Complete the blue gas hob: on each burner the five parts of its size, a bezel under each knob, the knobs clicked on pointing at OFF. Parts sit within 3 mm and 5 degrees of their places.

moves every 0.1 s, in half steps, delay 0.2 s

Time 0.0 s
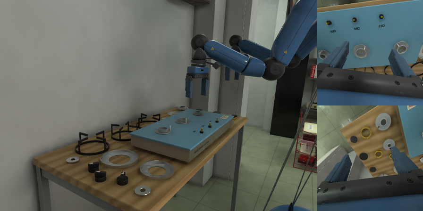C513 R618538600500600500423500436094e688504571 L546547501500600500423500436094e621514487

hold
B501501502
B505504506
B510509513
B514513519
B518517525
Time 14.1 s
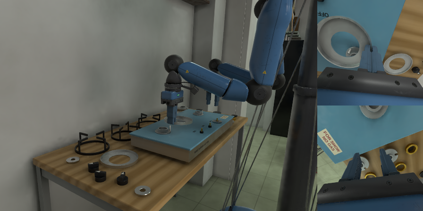C513 R584574579500600499437501578044e653532543 L518570472499600500445499416004e593534452

R506560573502570501500 L554500620
R504552549502548501500 L554502620
R503536527500526500500 L554500620
R502518513501510498500 L552500619
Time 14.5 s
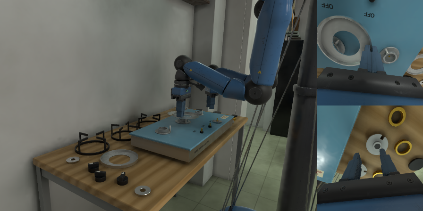C513 R586584597500600499495501600044e645533544 L530570498499600500445499416004e593534454

R500506504 L552500619
R498500499502500501500 L553500622
R500500500 L552500619
L546504606
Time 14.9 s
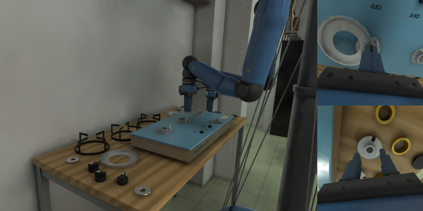C513 R586589601500600500507500600044e643533545 L541570524499600500445499416004e588532463

R500500500 L540508589
L528508563
L517508538
L508504518
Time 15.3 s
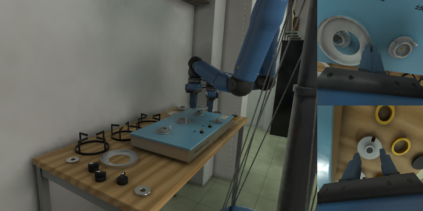C513 R586589601500600500507500600044e643533545 L551571547500600500445499417004e585529476

L501500505
hold
hold
R500508500 L500512500
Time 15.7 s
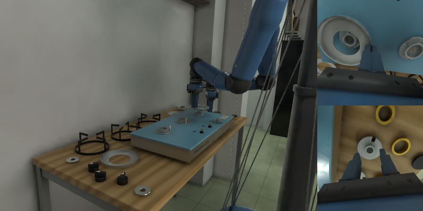C513 R586589601500600500507500600044e643533545 L553572552500600500445500417004e585528480

R500516500500502500500 L500526500
R500520500 L500532500
R499522502 L500530500
R502520501 L500524500
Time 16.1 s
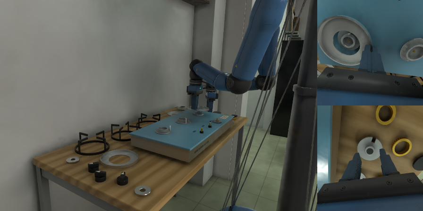C513 R586591601500600500508500600044e643533545 L553575552500600500445500417004e585528479

R502518501 L500518500
R500518500 L502512501
R500516500 L503510499
R500510500 L501506498
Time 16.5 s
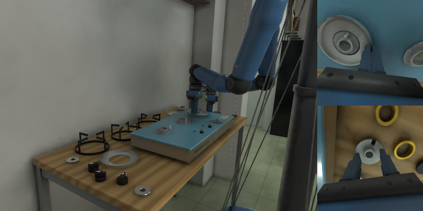C513 R586596601500600500508500600044e643533545 L553581552500600500445500417004e585529479

hold
L500500500498500499500
R500498500500500500473 L500500500498500499512
hold
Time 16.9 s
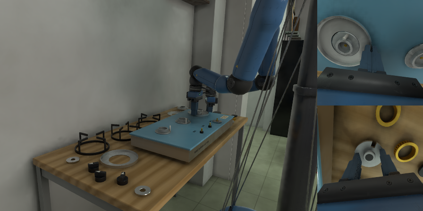C513 R586598601500600500508500600044e643533545 L554582552500600501445500417004e585529478

hold
hold
L500500500
hold
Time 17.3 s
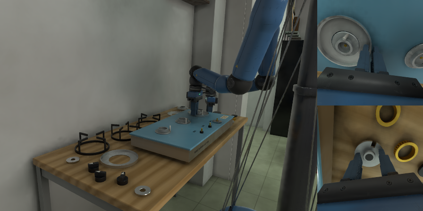C513 R586598601500600500508500600033e643533545 L554582552500600500445500417016e585529479

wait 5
L502498501
hold
hold
hold
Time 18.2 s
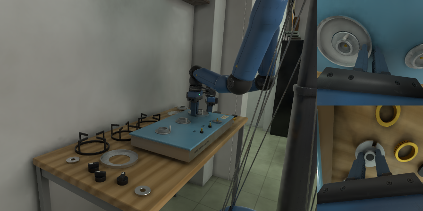C513 R586598601500600500508500600026e643533545 L554582552500600500445500417016e585529479

R498488499 L500486500
R498470496500496500500 L499470497500500500505
R493446491500472500500 L493456489
R491430488500444500500 L484450476500502500500
R488428486500426500500 L463464453500504500500
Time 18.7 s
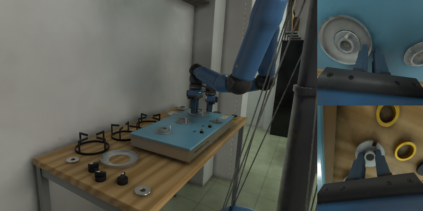C513 R586595601500600500507500600026e643533545 L554579552500600500445500417016e585528479

R484436484500418500500 L443486427500508500500
R482444480500416500500 L429498407500510500500
R479452476500414500500 L421500398500512500500
R477460472498414499500 L419500394497516501500
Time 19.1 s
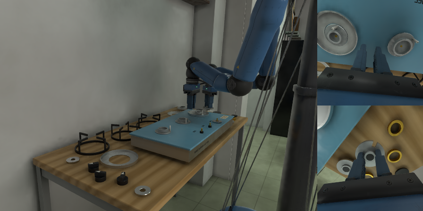C513 R583580598500600500456499590026e643533546 L546572542500600501442500419021e584530474

R473468470500414500500 L419500394497518501500
R470474468502414501500 L419500397499518502500
R468478467502414501500 L419500397499518502500
R468484465502414501500 L419500394499518502500
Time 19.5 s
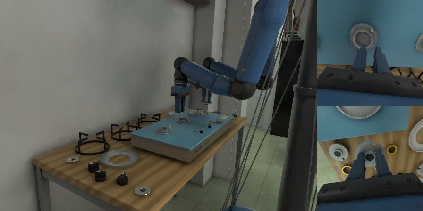C513 R578571592499600500410499543026e641533548 L528572519500600500433501426021e584532464

R466490463502414501500 L417500393499520502500
R464494462502414501500 L416500395497520501500
R463498460500414500500 L416502395497518501500
R463500457500414500500 L418506396499518502500
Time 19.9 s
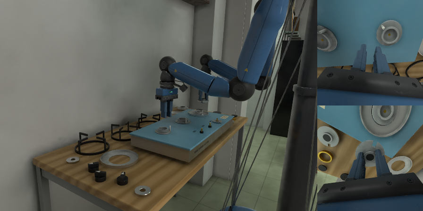C513 R571567584498600501402499479026e640534550 L510572495500600501423501436021e580532460

R461500456500414500500 L418514398499518502500
R457502451500416500500 L426532405499514502500
R456504448501424498500 L437550418499512502500
R463504460499444497500 L457566447499510502500
